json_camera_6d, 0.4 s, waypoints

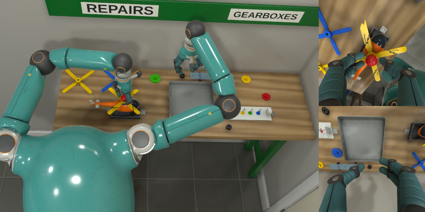R 115 -153 1444, -7 52 85, -99 4 -10, 33, tips 0 -26 145, 12 25 146, -12 25 146. L -148 -36 1446, -7 52 85, 51 75 -42, 34, tips 0 26 145, 12 -25 146, -12 -25 147. Base. Camera 1342, 7 -52 -85
{"right": {"position": [0.115, -0.153, 1.444], "rotation": [0.088, 0.853, -0.515, -0.994, 0.039, -0.105], "gripper": 0.033, "thumb": [0.000, -0.026, 0.145], "index": [0.012, 0.025, 0.146], "middle": [-0.012, 0.025, 0.146]}, "left": {"position": [-0.148, -0.036, 1.446], "rotation": [0.859, -0.406, 0.311, 0.508, 0.754, -0.416], "gripper": 0.034, "thumb": [0.000, 0.026, 0.145], "index": [0.012, -0.025, 0.146], "middle": [-0.012, -0.025, 0.147]}, "base": [0.000, 0.000, 0.000]}

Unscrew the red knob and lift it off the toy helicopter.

{"right": {"position": [0.115, -0.154, 1.444], "rotation": [0.088, 0.853, -0.515, -0.994, 0.039, -0.105], "gripper": 0.033, "thumb": [0.000, -0.026, 0.145], "index": [0.012, 0.025, 0.147], "middle": [-0.012, 0.025, 0.147]}, "left": {"position": [-0.150, -0.035, 1.444], "rotation": [0.926, 0.350, -0.139, -0.371, 0.783, -0.499], "gripper": 0.034, "thumb": [0.000, 0.026, 0.145], "index": [0.012, -0.025, 0.146], "middle": [-0.012, -0.026, 0.147]}, "base": [0.000, 0.000, 0.000]}
